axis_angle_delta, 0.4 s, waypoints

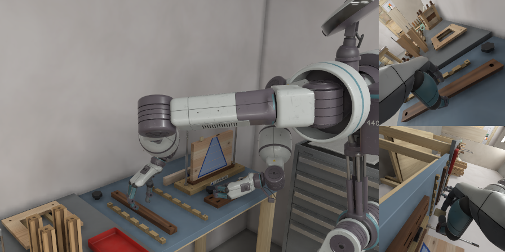R 482 76 75, 95 -2 -32, 2 100 0, 6, tips 24 38 133, 27 73 135, 9 56 78. L 655 360 54, 1 0 -100, -2 -100 0, 48, tips 21 -24 154, 30 -92 155, 6 -93 154. Base. Camera -468 1262 894, 65 -68 -33, -72 -70 3

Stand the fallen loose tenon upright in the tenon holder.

right position: -0.1 0.0 -0.5; rotation: 0.23 -0.64 -0.74 3.8; gripper: 0.0; thumb: 0.1 0.6 -0.3; index: 0.0 -0.3 0.0; middle: 0.0 0.0 0.0
left position: 0.0 0.0 0.0; gripper: 4.8; thumb: 0.0 0.0 0.0; index: 0.0 0.0 0.0; middle: 0.0 0.0 0.0
base: 0.0 0.0 0.0
